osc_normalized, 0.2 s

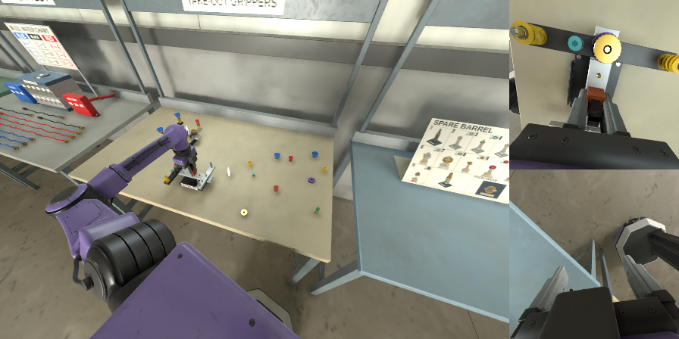R 351 -430 221, 0 0 -100, -97 25 0, 94. L 379 578 70, 0 0 -100, 96 27 0, 24. Base. Head 34 48. Camera 115 44 668, 55 37 -75, 56 -83 0

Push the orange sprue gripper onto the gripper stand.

[0.000, 0.000, 0.000, 0.000, 0.000, 0.000, -1.00, 0.001, 0.003, 0.019, 0.000, 0.000, 0.000, 1.00, 0.001, 0.000, -0.001, 0.000, 0.000]
